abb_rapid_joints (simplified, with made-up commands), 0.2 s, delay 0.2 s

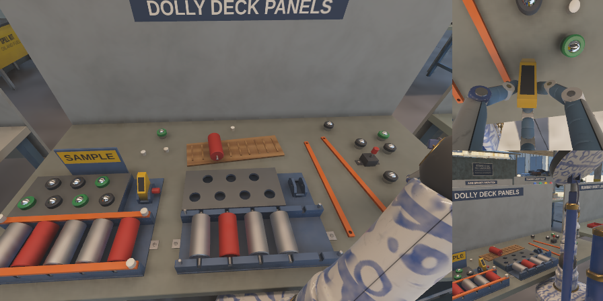R joints 53 22 -5 85 2 73 71, 320 -402 938, 0 -1 -100, -63 -78 1, 17, tips 0 -20 146, 15 11 146, -10 6 143. Torso joints 388. Base. Camera 23 147 1418, 73 -3 -69, -5 -100 0
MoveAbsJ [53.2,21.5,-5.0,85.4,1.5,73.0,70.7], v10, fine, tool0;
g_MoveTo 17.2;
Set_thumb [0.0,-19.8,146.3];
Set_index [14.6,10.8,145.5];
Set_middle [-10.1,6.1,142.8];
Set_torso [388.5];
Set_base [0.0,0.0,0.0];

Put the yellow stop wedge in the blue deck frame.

MoveAbsJ [51.2,16.6,-0.6,89.8,-1.6,72.7,52.7], v150, fine, tool0;
g_MoveTo 2.0;
Set_thumb [0.0,-0.4,135.9];
Set_index [-1.4,-10.7,131.5];
Set_middle [-0.6,0.6,137.3];
Set_base [-0.1,0.1,0.0];
